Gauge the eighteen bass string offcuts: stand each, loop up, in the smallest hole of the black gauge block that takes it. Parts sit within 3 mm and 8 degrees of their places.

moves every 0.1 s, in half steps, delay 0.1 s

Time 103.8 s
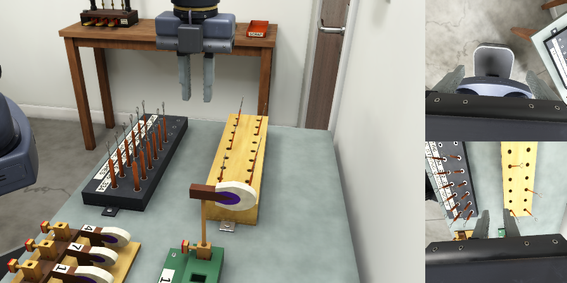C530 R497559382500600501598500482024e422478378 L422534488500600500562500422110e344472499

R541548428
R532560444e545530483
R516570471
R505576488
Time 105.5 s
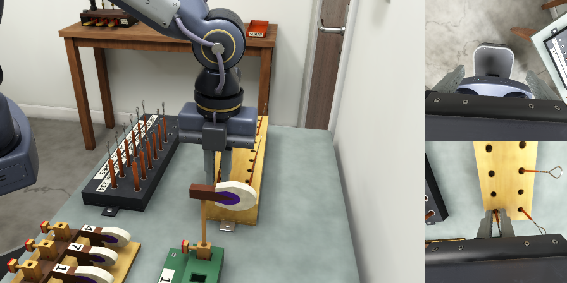C530 R502587370500600500598500482003e436487374 L421534488500600500562500422110e344472499

hold
hold
R498486500
R498468500
R498442500
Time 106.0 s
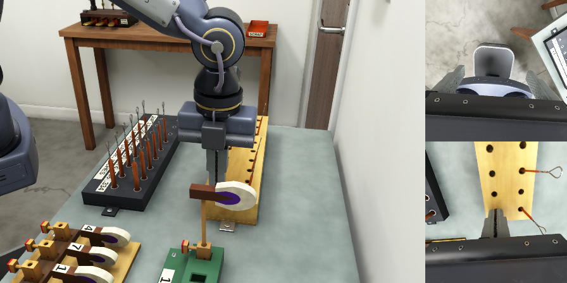C530 R503586370500600500598500482002e435486374 L422534488500600500562500422110e344472499

R496420502
R492404507
R487396517
R474404536
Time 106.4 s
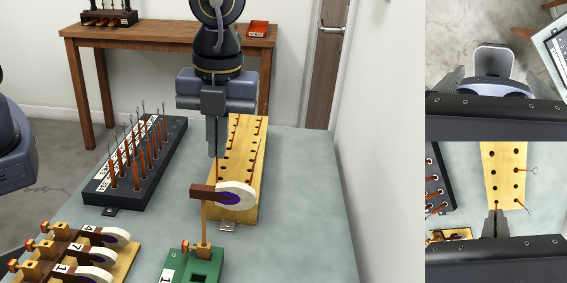C530 R502569371500600500598500482002e427481376 L422534488500600500562500422110e344472499

R462416556
R451434573
R447452581
R444470587
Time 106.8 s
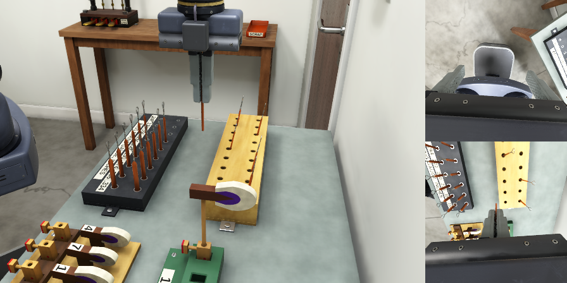C530 R494552384500600500598500482002e416475378 L421534488500600500562500422110e344472499

R442482591
R440494594
R442504591
R442518589
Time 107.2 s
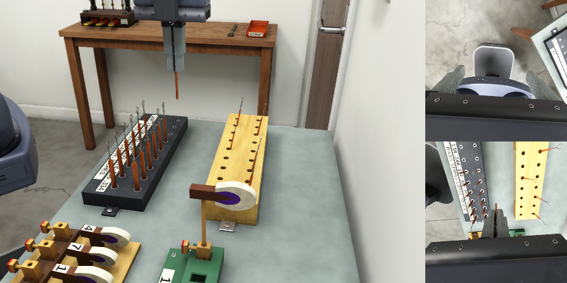C530 R482550403500600500598500482002e410473378 L421534488500600500562500422110e344472499

R442530589
R449548581
R453564573
R465578554
